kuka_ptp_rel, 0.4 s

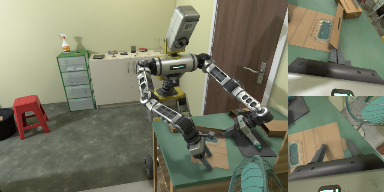R joints 69 11 -45 37 -110 70 -44, 670 -95 17, 29 49 -82, 84 -54 -3, 68. L joints 68 11 -47 31 -87 104 -105, 530 87 19, -40 -63 -67, -84 54 -1, 1. Torso joints 340. Base. Camera 1185 -507 638, -87 22 -44, 26 96 -4

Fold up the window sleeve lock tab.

R: PTP_REL {A1 -1.43, A2 1.30, A3 -0.52, A4 4.59, A5 -0.54, A6 0.25, A7 2.52}
R: GRIP(67.5)
L: GRIP(0.0)
